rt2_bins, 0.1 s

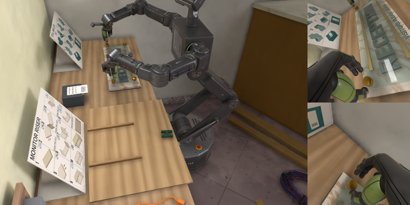R 521 -408 93, -1 1 -100, 10 -100 -1, 35, tips 15 22 124, 24 71 125, 6 72 126, -10 40 66, -21 39 59. L 515 62 94, 0 -1 -100, -25 97 -1, 35, tips 15 -22 124, 23 -72 125, 6 -72 125, -10 -40 66, -21 -39 59. Base. Camera 559 1370 984, -17 -74 -65, -98 21 1

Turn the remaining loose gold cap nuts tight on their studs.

0 128 128 128 128 128 158 162 128 128 128 128 128 128 128 128 128 128 128 128 128 128 128 129 128 127 128 128 156 161 128 128 128 128 128 128 128 128 128 128 128 128 128 128 128 128 128 128
